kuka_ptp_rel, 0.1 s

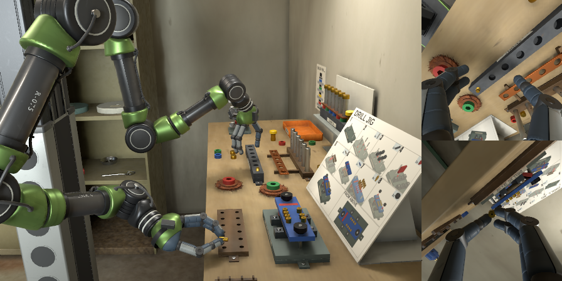R joints -50 -45 117 -62 -82 36, 342 -230 50, 98 -5 -17, 13 83 54, 3, tips 0 -9 146, 12 13 148, -12 10 145. L joints 5 -1 121 -21 -86 -151, 482 296 101, 0 0 -100, 77 64 0, 78, tips 0 48 146, 12 -47 147, -12 -47 147. Torso joints 666. Base. Camera 321 -1038 531, 2 96 -29, 100 -3 -4

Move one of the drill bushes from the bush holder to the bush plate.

R: PTP_REL {A1 4.92, A2 1.39, A3 2.01, A4 1.33, A5 3.25, A6 -6.69}
R: GRIP(0.0)
L: GRIP(78.8)
